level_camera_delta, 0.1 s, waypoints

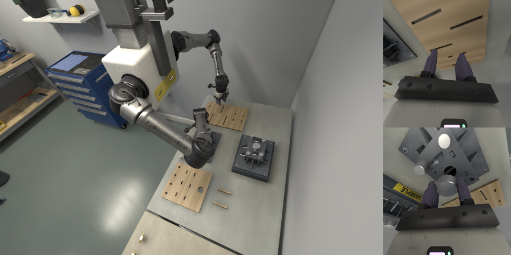R -46 889 690, 0 100 0, -60 0 80, 41. L 101 875 958, -1 100 0, 80 1 60, 40. Base. Camera 1022, -10 76 64, 99 13 0

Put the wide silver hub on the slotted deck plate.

R495520506501500500490 L500499499500500500500 B500500500
